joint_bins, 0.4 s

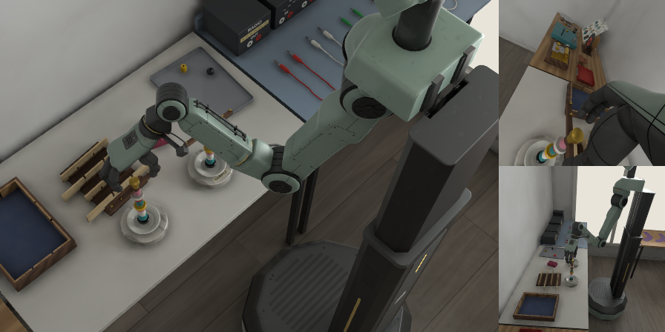R joints -35 16 119 19 -102 -22, 453 361 262, -1 0 -100, 40 92 -1, 72, tips 20 9 149, 30 100 150, 8 101 150, -13 48 80. Torso joints 701. Base. Camera -325 785 1726, 35 -38 -85, -71 -70 2

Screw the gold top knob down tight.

128 127 126 128 131 127 129 128 132 128 128 122 128 128 123 128 128 128 128 128 128 128 128
